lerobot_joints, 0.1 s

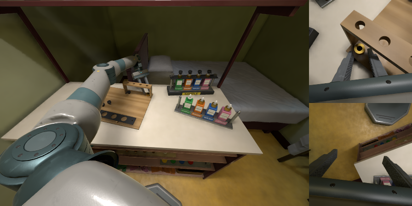R joints 118 58 -92 127 -65 98 -109, 438 -283 258, 0 0 -100, 0 100 0, 128. L joints 80 47 -86 38 -60 103 -122, 644 477 33, -25 -56 -79, -92 40 0, 40. Torso joints 684. Base. Head 34 44. Camera 123 47 553, 59 40 -70, 56 -83 0
{"right_j1.pos": 117.5, "right_j2.pos": 58.1, "right_j3.pos": -91.7, "right_j4.pos": 127.1, "right_j5.pos": -65.3, "right_j6.pos": 98.2, "right_j7.pos": -109.3, "right_grip.pos": 100, "left_j1.pos": 79.8, "left_j2.pos": 47.3, "left_j3.pos": -86.1, "left_j4.pos": 37.6, "left_j5.pos": -59.6, "left_j6.pos": 103.1, "left_j7.pos": -121.8, "left_grip.pos": 31, "t1.pos": 684.4, "forward.pos": 0.0, "left.pos": 0.0, "turn_left.pos": 0.0, "pan.pos": 34.0, "tilt.pos": 44.1}

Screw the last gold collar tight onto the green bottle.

{"right_j1.pos": 117.5, "right_j2.pos": 58.1, "right_j3.pos": -91.7, "right_j4.pos": 127.1, "right_j5.pos": -65.3, "right_j6.pos": 98.2, "right_j7.pos": -109.3, "right_grip.pos": 100, "left_j1.pos": 78.2, "left_j2.pos": 46.5, "left_j3.pos": -85.0, "left_j4.pos": 36.2, "left_j5.pos": -57.3, "left_j6.pos": 104.5, "left_j7.pos": -122.2, "left_grip.pos": 31, "t1.pos": 684.5, "forward.pos": 0.0, "left.pos": 0.0, "turn_left.pos": 0.0, "pan.pos": 34.0, "tilt.pos": 44.1}
